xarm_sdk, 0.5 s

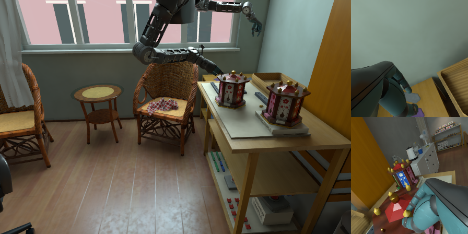R 283 -30 990, 72 42 -55, 49 -87 -2, 5, tips 15 34 124, 16 62 125, 7 45 64, -10 42 58. L 500 596 1147, 0 0 -100, -87 -50 0, 14, tips 15 -26 124, 15 -68 126, 6 -44 74, -10 -40 66. Base. Camera 353 -1399 1375, -23 85 -47, 97 26 0
right.set_servo_cartesian([283.2, -30.0, 989.8, -177.5, -56.4, 27.6])
right.set_gripper_position(40)
right.move_thumb(14.9, 33.8, 124.2)
right.move_index(15.7, 62.0, 125.1)
right.move_middle(6.6, 44.8, 64.4)
right.move_ring(-9.9, 42.2, 57.5)
left.set_servo_cartesian([499.7, 595.9, 1147.2, 180.0, 0.3, -60.0])
left.set_gripper_position(127)
left.move_thumb(15.0, -26.3, 124.3)
left.move_index(15.4, -67.5, 125.6)
left.move_middle(6.3, -43.9, 74.2)
left.move_ring(-9.9, -39.9, 65.8)
base.move(0.0, 0.0, 0.0)

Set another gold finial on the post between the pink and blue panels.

right.set_servo_cartesian([283.1, -30.0, 979.5, -177.5, -56.3, 27.5])
right.set_gripper_position(0)
right.move_thumb(15.6, 40.2, 122.4)
right.move_index(16.5, 55.7, 123.4)
right.move_middle(6.5, 44.8, 64.6)
right.move_ring(-9.9, 42.2, 57.6)
left.set_servo_cartesian([499.8, 596.0, 1147.4, 180.0, 0.3, -60.0])
left.set_gripper_position(123)
left.move_thumb(15.0, -25.8, 124.3)
left.move_index(15.3, -67.2, 125.6)
left.move_middle(6.1, -43.6, 73.7)
left.move_ring(-9.9, -39.9, 65.9)
base.move(-0.1, 0.0, 0.0)
